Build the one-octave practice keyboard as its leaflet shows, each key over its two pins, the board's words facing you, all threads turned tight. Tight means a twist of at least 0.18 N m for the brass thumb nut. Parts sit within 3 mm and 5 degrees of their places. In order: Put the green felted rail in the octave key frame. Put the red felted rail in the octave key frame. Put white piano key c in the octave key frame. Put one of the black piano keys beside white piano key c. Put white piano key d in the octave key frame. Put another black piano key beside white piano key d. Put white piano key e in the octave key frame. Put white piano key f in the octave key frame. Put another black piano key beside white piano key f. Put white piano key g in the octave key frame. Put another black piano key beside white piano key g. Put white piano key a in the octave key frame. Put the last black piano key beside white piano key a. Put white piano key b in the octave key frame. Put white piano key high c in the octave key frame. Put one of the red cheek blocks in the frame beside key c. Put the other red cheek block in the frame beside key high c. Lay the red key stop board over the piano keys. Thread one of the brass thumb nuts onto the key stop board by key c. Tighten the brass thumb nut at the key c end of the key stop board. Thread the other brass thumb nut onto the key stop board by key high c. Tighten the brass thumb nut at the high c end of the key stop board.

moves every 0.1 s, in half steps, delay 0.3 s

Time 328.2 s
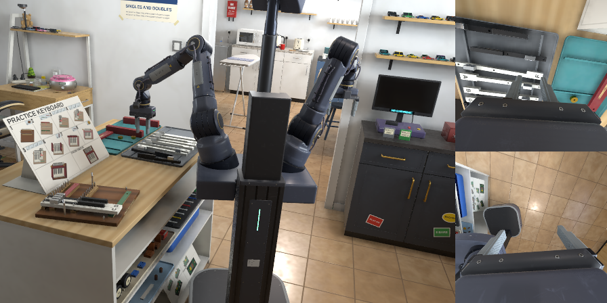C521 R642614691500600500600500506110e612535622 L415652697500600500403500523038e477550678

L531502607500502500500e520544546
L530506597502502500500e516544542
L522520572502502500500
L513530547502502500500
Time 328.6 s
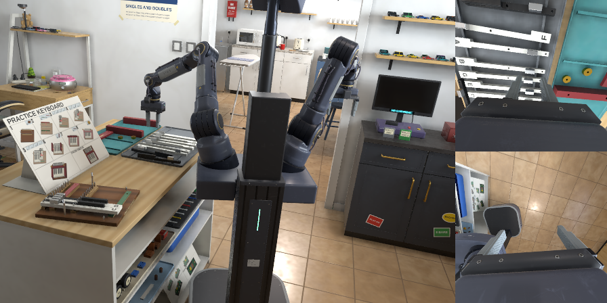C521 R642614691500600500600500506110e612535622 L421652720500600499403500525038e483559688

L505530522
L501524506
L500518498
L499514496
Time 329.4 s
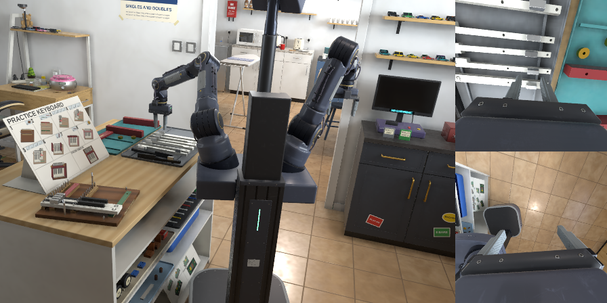C521 R642614691500600500600500506110e612535622 L425661734500600499403501526038e483567695

hold
hold
L497498496
hold
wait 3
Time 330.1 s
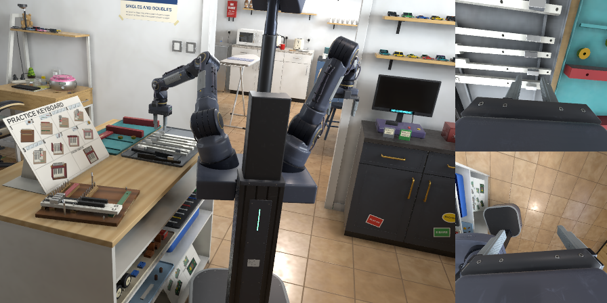C521 R642614691500600500600500506110e612535622 L425661734500600500404500526038e483567695

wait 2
L497510496
L494522497
L495528497
L498528498
L500524498
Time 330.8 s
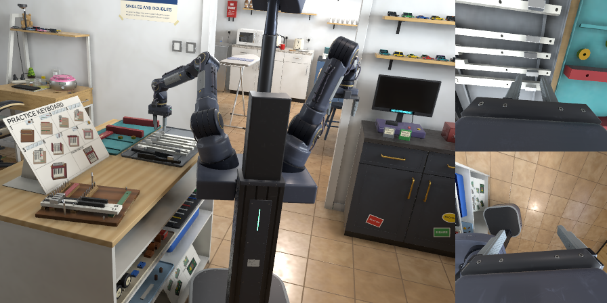C521 R642614691500600500600500506110e612535622 L424663734500600499404500526038e482568696

L500518498
L500510498
L500502498498500502500
hold
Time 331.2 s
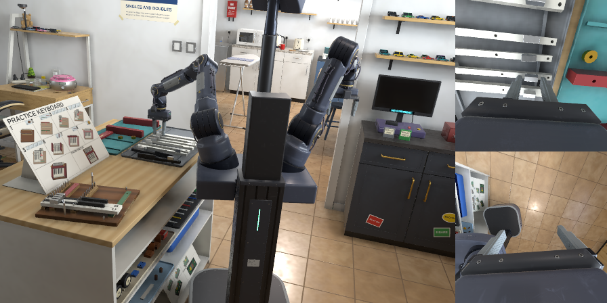C521 R642614691500600500600500506110e612535622 L424668734500600500404500526038e481571697

L500498498500500500500
L500498498502500500462
hold
L500498498500500500500
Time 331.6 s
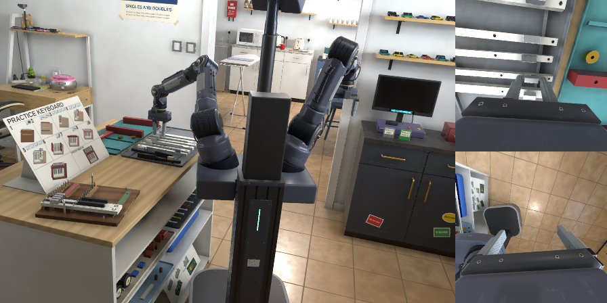C521 R642614691500600500600500506110e612535622 L424669734500600499404500526038e482571698

hold
hold
hold
hold
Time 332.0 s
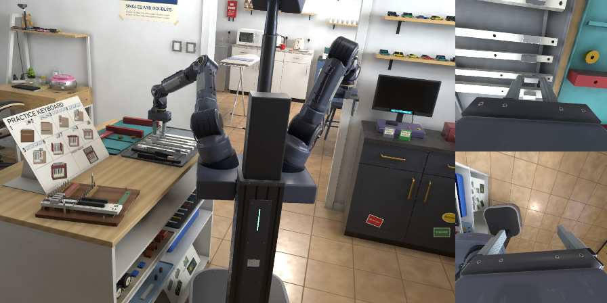C521 R642614691500600500600500506110e612535622 L424669734500600499404500526027e482571698

hold
L500482498
L500462498
L499438496
L496422488
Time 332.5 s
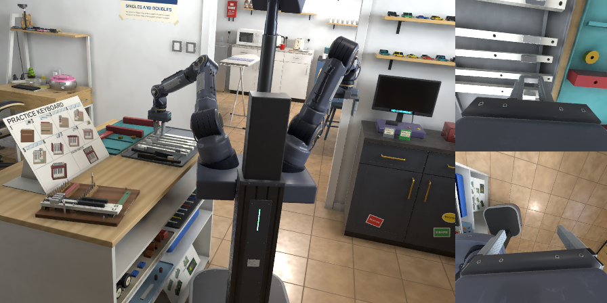C521 R642614691500600500600500506110e612535622 L424668734499600499404500526027e482570697

L488422459
L480438428500498500500e503452461
L472460403500496498500
L469482391
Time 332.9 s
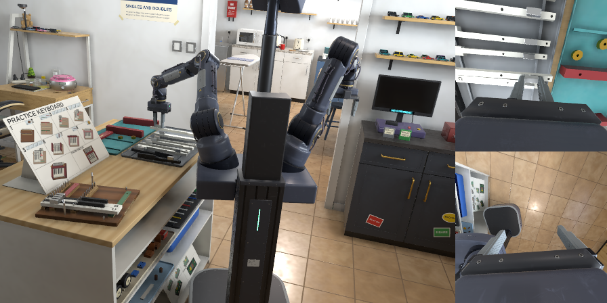C521 R642614691500600500600500506110e612535622 L423653730499600499404499526027e483562691

L465494382498496500500
L465498382
L466500384500496500500
L465500382
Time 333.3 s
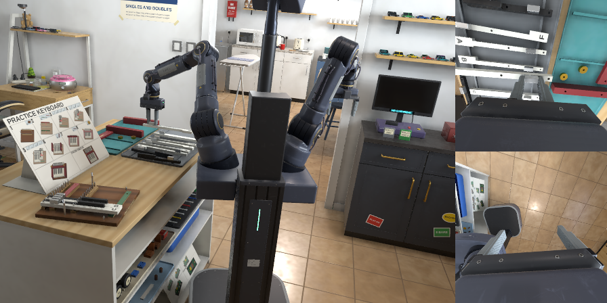C521 R642614691500600500600500506110e612535622 L416648704499600499403500523027e480552681

L465498382500496500500
L468498383e466482460
L468500383498496498500e464486461
L466500384e459488455
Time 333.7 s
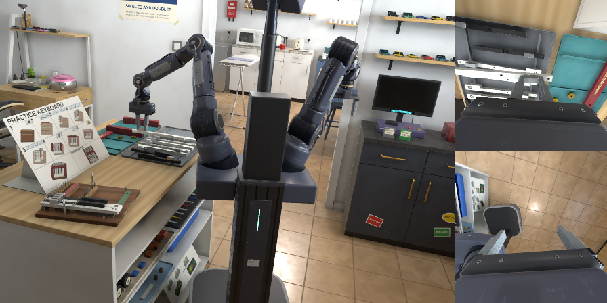C521 R642613691500600500600500506110e612535622 L410648682499600500402499521027e473545670

L466498384500496500500e459490453
L468498383
L468498383500496500500
L468498383
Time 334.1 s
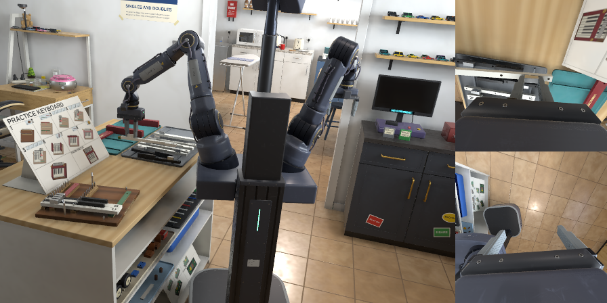C521 R642613691500600500600500506110e612535622 L402648654500600500402500519027e465542661

L468498385498498500500
L466498384498496500500
L466498386500496500500
L466500384500496500500
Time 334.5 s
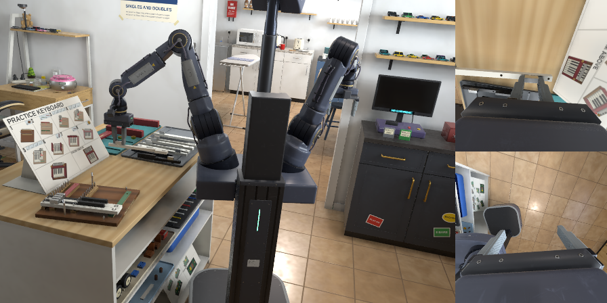C521 R642613691500600500600500506110e612535622 L396648632500600500401500517027e455542650

L465500382
L467498379500496500500
L468498383
L468498383498496502500
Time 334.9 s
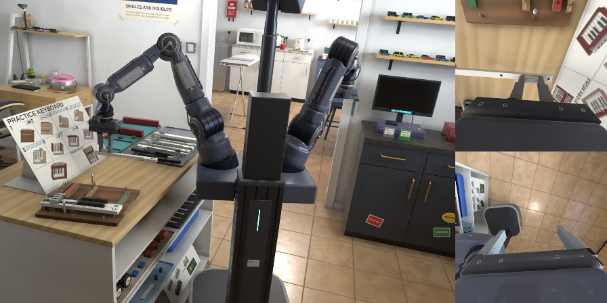C521 R642613691500600500600500506110e612535622 L388648607500600500401500515027e442548645

L467498381498496502500
L470498383500496500500
L470500383500496500500
L470500389
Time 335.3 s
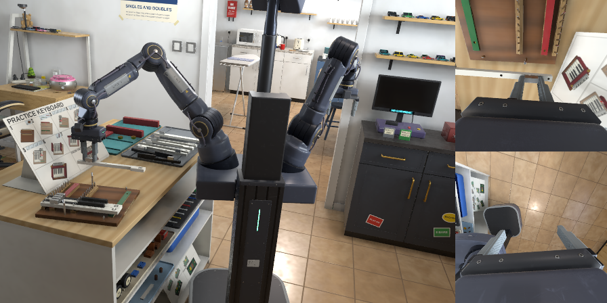C521 R642613691500600500600500506110e612535622 L380648579500600500401500512027e427559637

L474502399498496500500
L478508414e469558434
L484518442e479546452
L491528463e485534468
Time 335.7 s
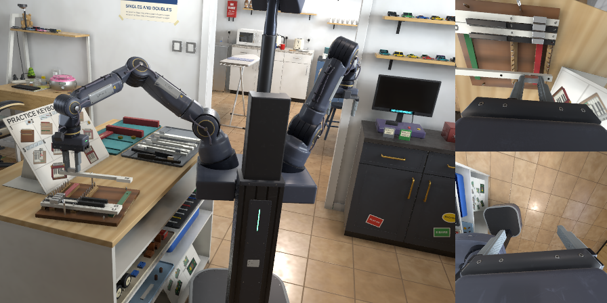C521 R642613691500600500600500506110e612535622 L375649558501600500400501510027e417572621

L496526484e492518485
L500522498e494512497
L502516500
L502512500
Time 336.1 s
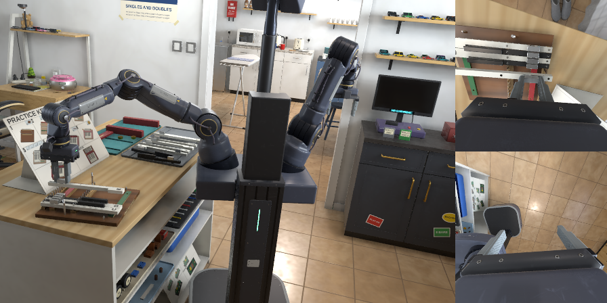C521 R642613691500600500600500506110e612535622 L372654549501600500400501509027e413580613

hold
hold
hold
hold
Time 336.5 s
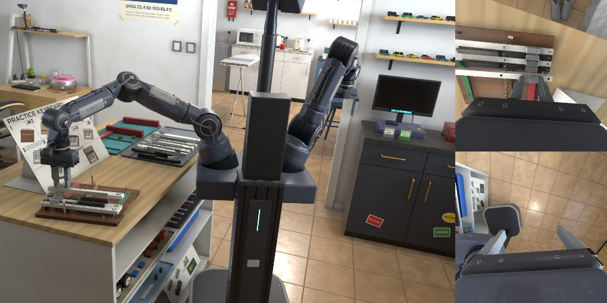C521 R642613691500600500600500506110e612535622 L372657549500600499400500509027e413581613

hold
L504498501
hold
hold
L502498502
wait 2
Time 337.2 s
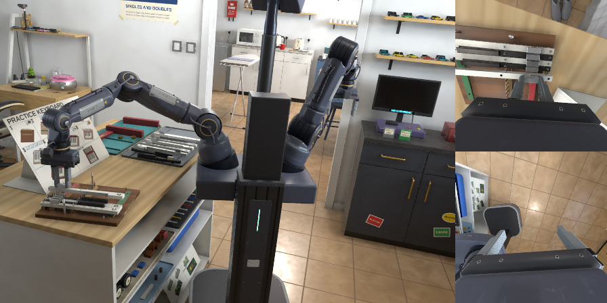C521 R642613691500600500600500506110e612535622 L372657549500600499400500509027e413581614

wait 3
L502500500
L500504502
L500508502
L500510502
L502510500
L502510500
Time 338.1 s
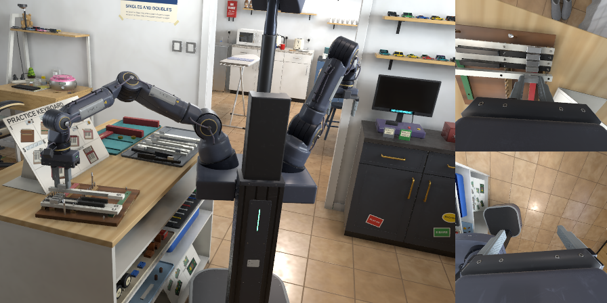C521 R642613691500600500600500506110e612535622 L372658549500600499400500509027e413581614

L502510500
L502510500
L500508500
L500508500
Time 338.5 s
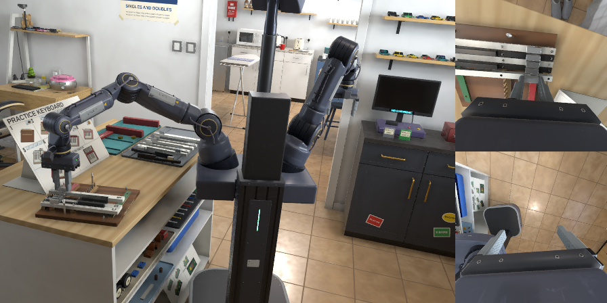C521 R642613691500600500600500506110e612535622 L372661549500600500400500509027e412583614

L502510500
L502510500
L502510500
L502506500
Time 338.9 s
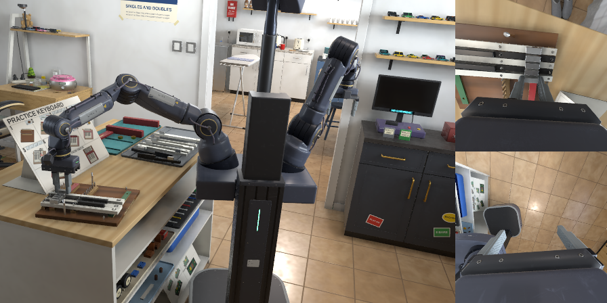C521 R642613691500600500600500506110e612535622 L372664549500600500400500509027e412584613

L502502500
L502498500
hold
hold
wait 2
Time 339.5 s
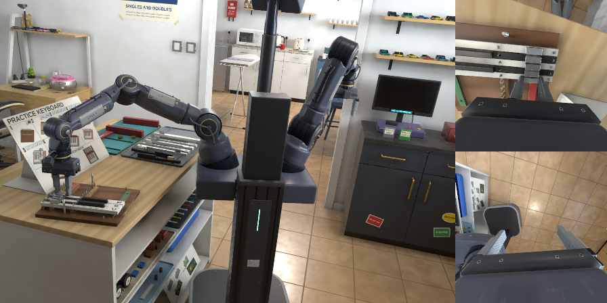C521 R642613691500600500600500506110e612535622 L372665549500600500400500509027e412584613

hold
L502498500500502500510
L502498500500502500508
hold
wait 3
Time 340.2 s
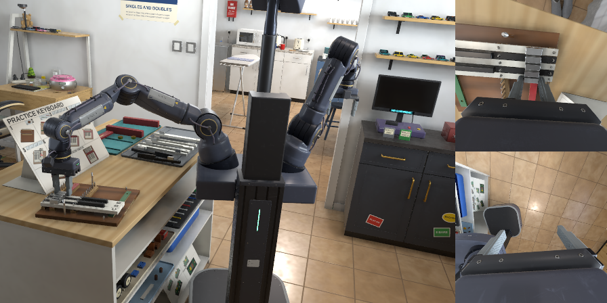C521 R642613691500600500600500506110e612535622 L372665549500600500401500510037e412584613

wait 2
L502482500
L503464504
L513446518
L526440541500502500500
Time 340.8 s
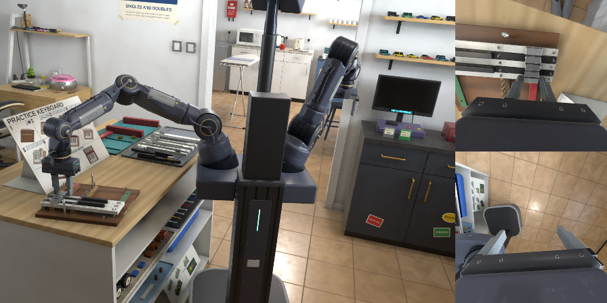C521 R642613691500600500600500506110e612535622 L372664549500600500401501510035e412584613

L542454569
L553476592500504500500
L561490605500504500500
L563496604500504498500
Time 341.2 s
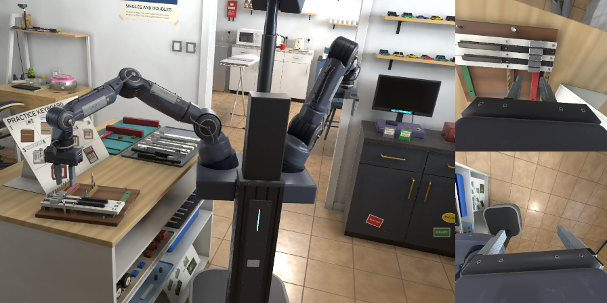C521 R642613691500600500600500506110e612535622 L376653555500600499401500511035e416572622

L563498604500504498500e568434557
L561498607502506498500e577434546
L561500605e584434527
L563500602500504500503e596430495
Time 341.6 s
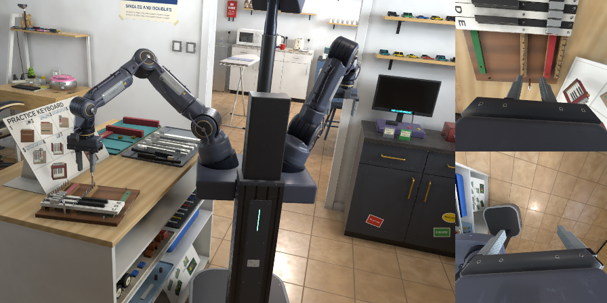C521 R642613691500600500600500506110e612535622 L388652577500600499401500514035e430556637

L563500606500504500500e612426446
L561498605502504498500e607440398
L561498607502504498500e592462376
L558498601500504500500e563484400
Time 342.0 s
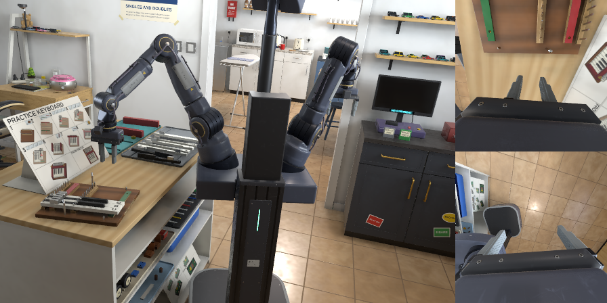C521 R642613691500600500600500506110e612535622 L401652600500600499402500517035e451540635

L561498605500504500500
L561498603500504500500
L561500605500504500500
L561500605500504498500
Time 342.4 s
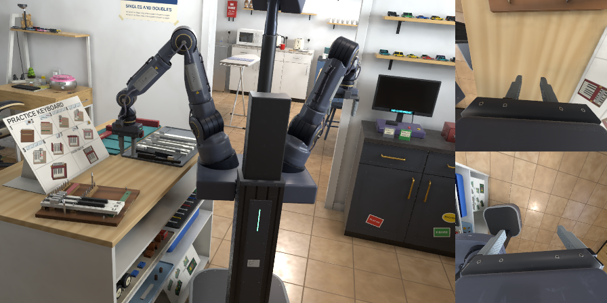C521 R642613691500600500600500506110e612535622 L416652627500600500402500521038e467535614

L561500607502504498500
L561500607502504500500
L561500605
L561500605500504498500
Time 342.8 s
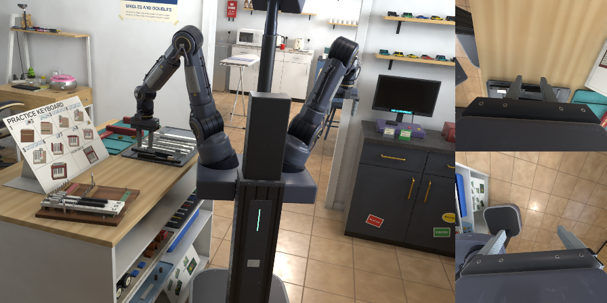C521 R642613691500600500600500506110e612535622 L429651650500600500403500525038e467535613

L561500605
L561500607502504498500
L556500597502504500500
L553500590502504500500
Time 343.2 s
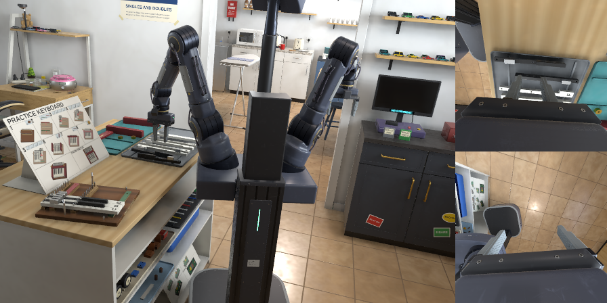C521 R642613691500600500600500506110e612535622 L440651670500600499404500528038e461536623

L542500573
L532500558502502498500
L524500541
L516498526
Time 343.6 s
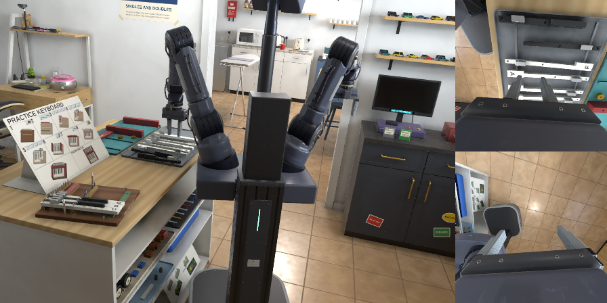C521 R642614691500600500600500506110e612535622 L453651692499600500405500531038e457538637

L508498513500500500500
hold
hold
hold
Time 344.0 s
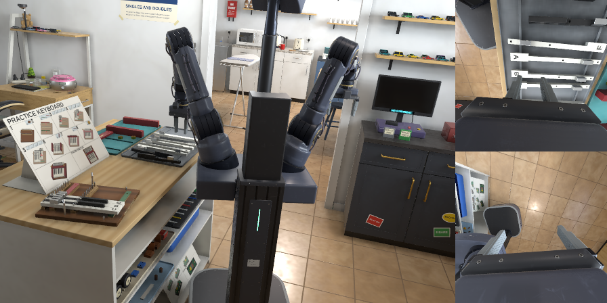C521 R642614691500600500600500506110e612535622 L456651699500600500405500531038e457539642

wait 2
L497500494
hold
L497500496
hold
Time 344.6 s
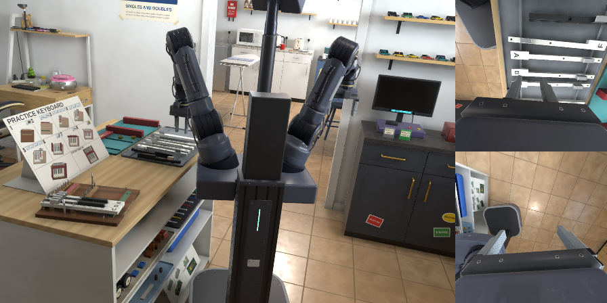C521 R642614691500600500600500506110e612535622 L456652699500600500405500531038e457539642

hold
hold
B491501500
B477502500
B463503500
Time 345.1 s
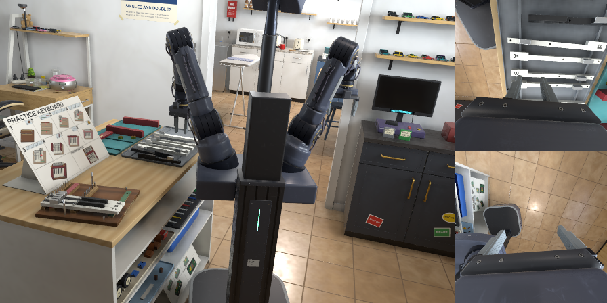C521 R642614691500600500600500506110e612535622 L456652699500600500405500531038e457539642

B457504500
B461504500
B475503500
hold
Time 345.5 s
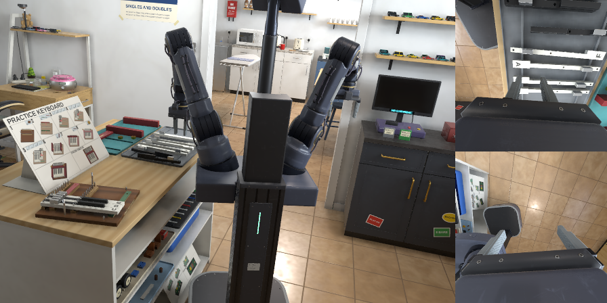C521 R642613680500600500600500506110e611535608 L456652687500600500405500531038e457539628

hold
hold
hold
hold
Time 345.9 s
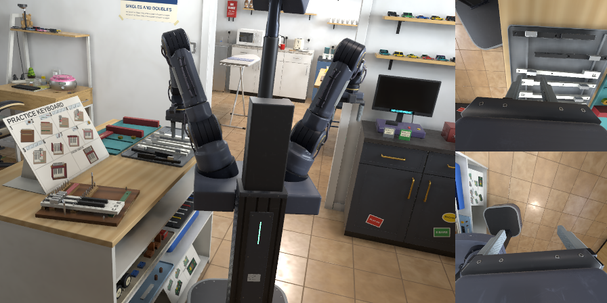C521 R641614671500600500600500506110e611535602 L455652679500600500405500531038e456539622

L499516496
L499534496
L500538498
L500530498
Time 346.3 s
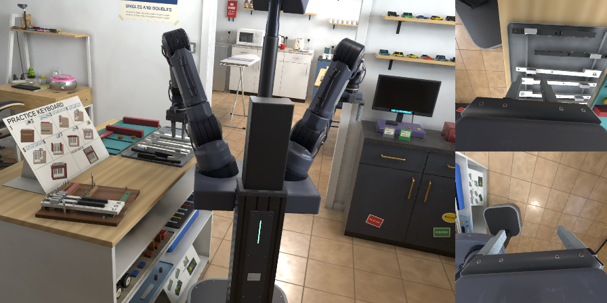C521 R641613671500600500600500506110e611535602 L455652679500600500405500531038e456539623

L500520498
L500514498
hold
hold
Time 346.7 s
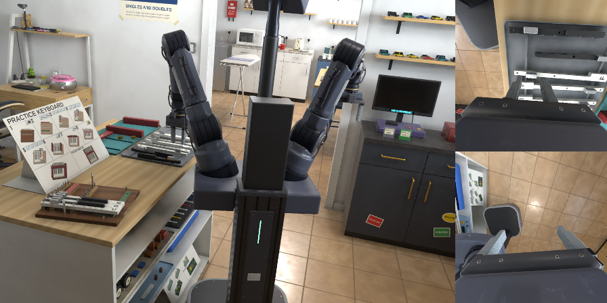C521 R641614671500600500600500506110e611535602 L455660678500600500405500531038e455541628

hold
hold
hold
L500500500
hold
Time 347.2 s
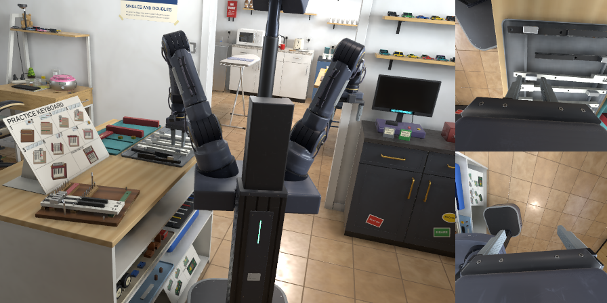C521 R641614671500600500600500506110e611535602 L455661678500600500405500531038e455541629

hold
L502498498
hold
L500498498
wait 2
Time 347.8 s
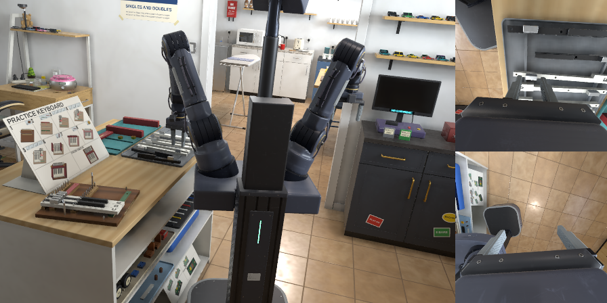C521 R641614671500600500600500506110e611535602 L455661679500600500405500531038e455541629

hold
L500510498
L498522498
L498526498
L500524498
L500522498
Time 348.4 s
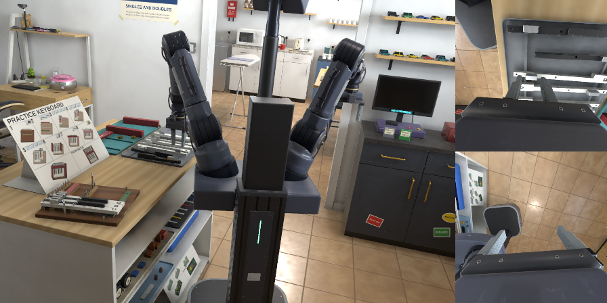C521 R641614671500600500600500506110e611535602 L455663679500600500405500531038e455542632

L500520498
hold
L500502498
hold
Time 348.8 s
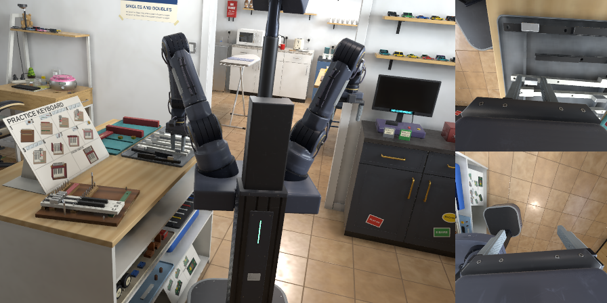C521 R641614671500600500600500506110e611535602 L455668679500600500405500531038e454544636

hold
L500498498500500500462
hold
hold
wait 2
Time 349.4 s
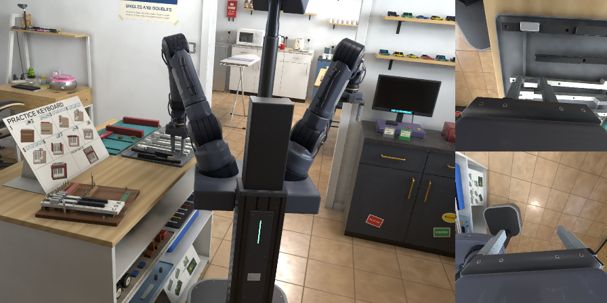C521 R641614671500600500600500506110e611535602 L455669679500600500405500531038e454544636

hold
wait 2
L500484498
L500464498
L499438496
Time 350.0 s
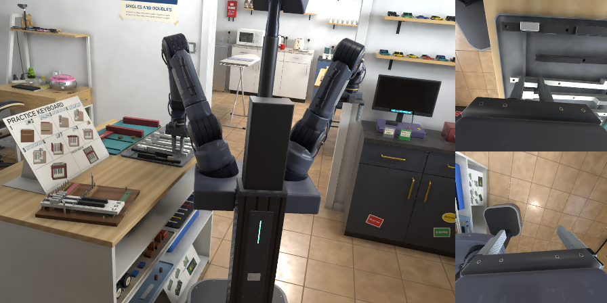C521 R641614671500600500600500506110e611535602 L455669679500600500405500531027e454544636

L494424489500506500500
L479424465500522500500
L459438439500540500500
L446462419500552500500
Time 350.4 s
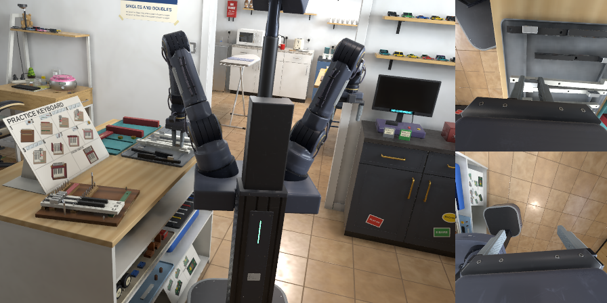C521 R641614671500600500600500506110e611535602 L454657678500600500406500533027e456540626

L439484408498560500500
L434496400498564500500
L434498400500566500500
L434500400500566502500
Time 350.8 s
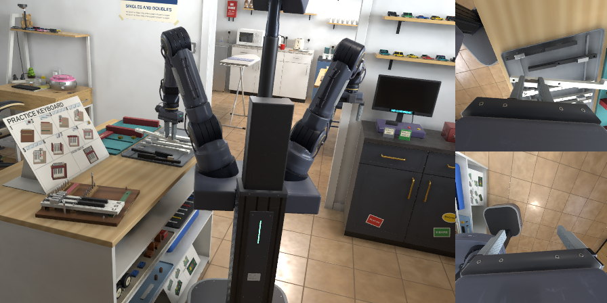C521 R641613671500600500600500506110e611535602 L444648661500600500424500565027e459536606

L433500398500568502500
L434500400498568502500
L434498400498566502500
L431498398498566500500
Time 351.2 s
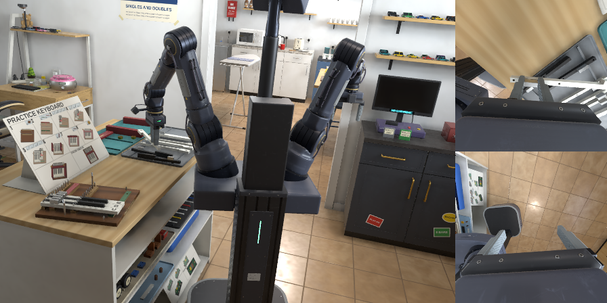C521 R641613671500600500600500506110e611535602 L428648637500600501470500595027e464535595

L432500400500566500500
L434500402500566500500
L436500406498564502500
R500500500 L439500411498560502500
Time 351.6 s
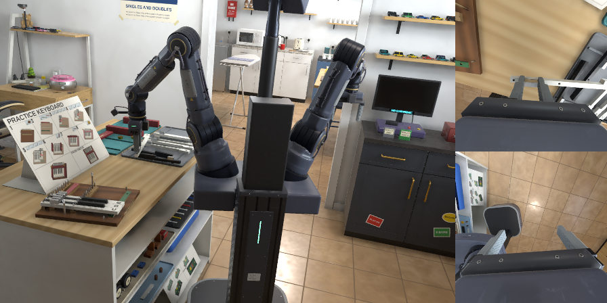C521 R641613671500600500600500506110e611535602 L414648616501600501518499598027e466535593

L445500421498554502500
L447498425498552502500e453514585
L447498423498552500500e437526583
L444500415500556500500
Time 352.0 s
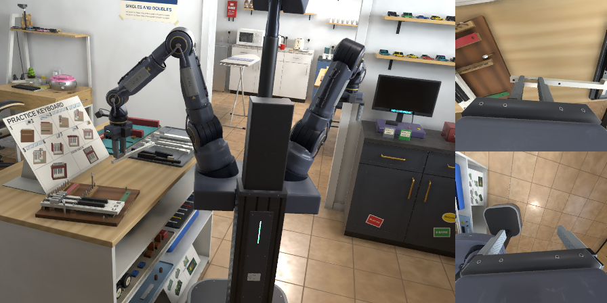C521 R641613671500600500600500506110e611535602 L404648599500600500554500584027e460536602

L441502409500560500500
L438500406500564502500
L438500402500566502500
L438500402500564502500
